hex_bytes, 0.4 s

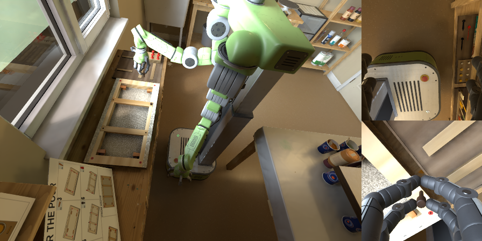R -154 746 890, 0 100 1, 63 -1 78, 0, tips 19 -7 146, 18 6 145, -18 12 147, -18 -14 146. L 143 1064 298, 0 100 0, -99 0 16, 126, tips 18 74 147, 18 -74 147, -18 -74 147, -18 74 147. Base. Camera 1636, 12 82 56, 99 -14 0

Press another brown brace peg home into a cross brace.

4954B182180980E868FFF800800800800800800800800800800800800800800800800800800000800800800800800800800800800800800800800800800
